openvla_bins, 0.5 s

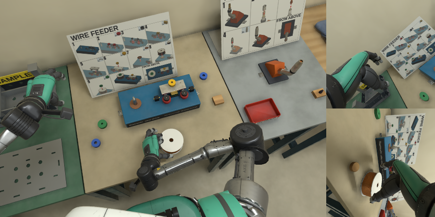R -4 142 950, 58 -5 82, -57 -74 36, 96, tips 15 -12 123, 24 106 124, 6 107 126, -10 41 66, -22 39 59. L -331 -59 767, 1 5 100, 7 100 -5, 64, tips 15 -7 125, 24 -86 126, 7 -87 126, -10 -40 66, -21 -39 60. Camera 986, -3 -41 -91

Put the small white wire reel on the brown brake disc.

141 135 155 128 128 128 254 128 128 128 128 128 128 128 128 128 128 128 128 128 128 128 128 128 128 128 128 128 171 128 128 128 128 128 128 128 128 128 128 128 128 128 128 128
